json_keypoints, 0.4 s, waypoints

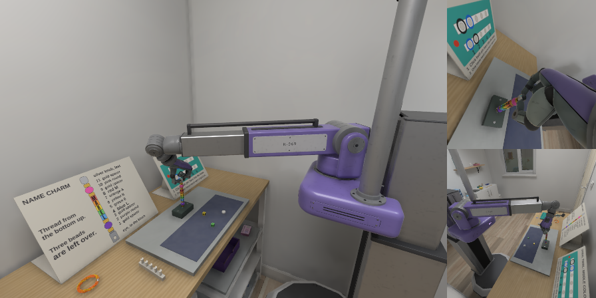R 634 234 971, 0 0 -100, -22 -97 0, 0, tips 17 33 104, 18 62 105, 7 32 70, -8 28 66, -17 31 57. Camera 37 866 1398, 49 -82 -30, -86 -51 0
{"arm": {"points": [633.3, 234.3, 1091.4, 635.8, 244.0, 971.4, 631.3, 224.5, 971.4], "thumb": [17.2, 32.9, 104.1], "index": [18.4, 62.0, 104.7], "middle": [7.1, 32.3, 70.0], "ring": [-8.1, 28.1, 65.6], "little": [-16.8, 30.7, 56.9]}}

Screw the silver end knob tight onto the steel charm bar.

{"arm": {"points": [633.4, 234.4, 1091.2, 636.6, 247.7, 971.2, 630.5, 220.9, 971.2], "thumb": [17.2, 29.0, 103.8], "index": [17.4, 67.0, 104.7], "middle": [6.1, 34.3, 79.0], "ring": [-8.1, 29.9, 73.1], "little": [-17.8, 31.6, 67.2]}}
